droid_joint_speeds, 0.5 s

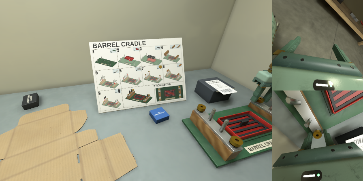R joints 114 75 -89 62 -134 122 140, 493 -634 912, 0 0 -100, 27 96 0, 38. L joints 0 25 -47 32 78 -77 43, -113 357 383, -86 -8 -51, -27 91 31, 110. Torso joints 188. Base. Head -14 34. Camera 222 -22 1238, 80 -20 -56, -25 -97 0

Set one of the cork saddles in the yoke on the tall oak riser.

[0.13, -0.03, -0.03, -0.04, -0.12, 0.16, -0.11, 0.65, 0.00, 0.00, 0.00, 0.00, 0.00, 0.00, 0.00, 0.00, 0.000, 0.000, 0.000, 0.000, 0.00, 0.00]
